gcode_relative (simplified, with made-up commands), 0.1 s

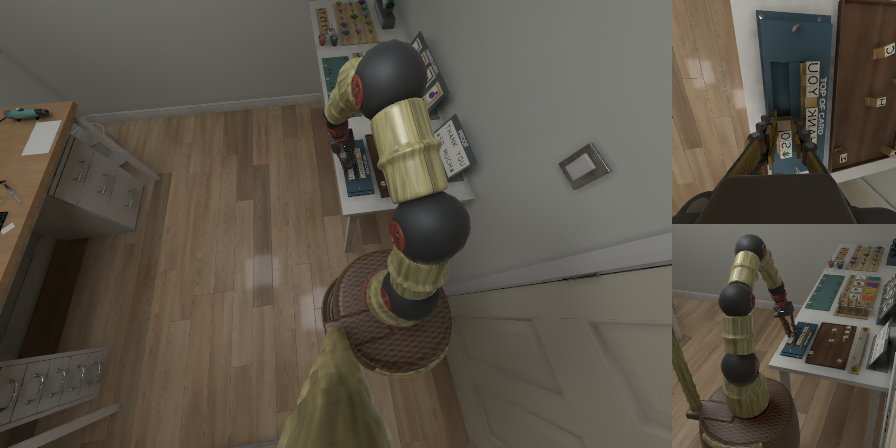R 608 -28 52, -2 -23 -97, -11 -97 23, 21. Base. Camera 34 178 869, 35 -9 -93, -25 -97 0

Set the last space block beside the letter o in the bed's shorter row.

G91 G1 X-0.4 Y0.1 Z-2.1 A0.9 B-0.2 C0.0 S11.6
